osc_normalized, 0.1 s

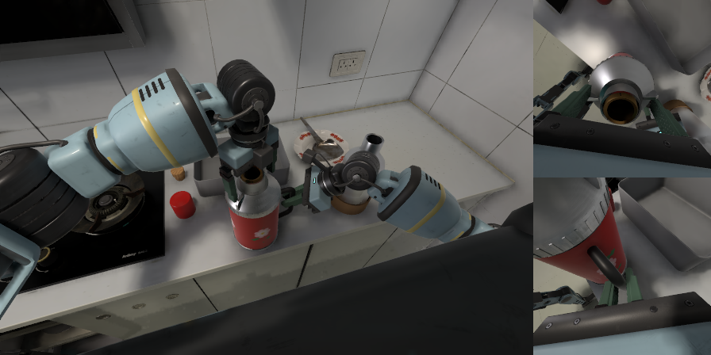R 457 -171 101, 31 64 -71, 90 -44 0, 14. L 445 -79 225, 0 -1 -100, 52 -86 0, 104. Base. Head -16 49. Camera 124 -21 610, 63 -18 -76, -27 -96 0

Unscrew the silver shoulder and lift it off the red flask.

[0.000, 0.000, 0.000, 0.000, 0.000, 0.000, 1.00, 0.001, 0.002, 0.002, 0.007, -0.004, 0.302, -0.88, 0.000, 0.000, 0.000, 0.000, 0.000]
